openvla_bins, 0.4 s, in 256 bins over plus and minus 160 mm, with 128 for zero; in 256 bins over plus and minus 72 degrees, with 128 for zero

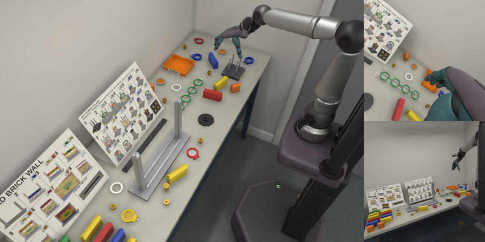R 204 -308 1414, 0 65 76, -86 -38 33, 96, tips 15 -12 123, 21 106 124, 4 106 125, -13 107 122, -28 104 102. Base. Camera 1258, 0 -65 -76

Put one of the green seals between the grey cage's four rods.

128 128 128 128 128 128 224 128 128 128 125 128 128 128 92 116 128 94 123 130 109 134 128 128 128
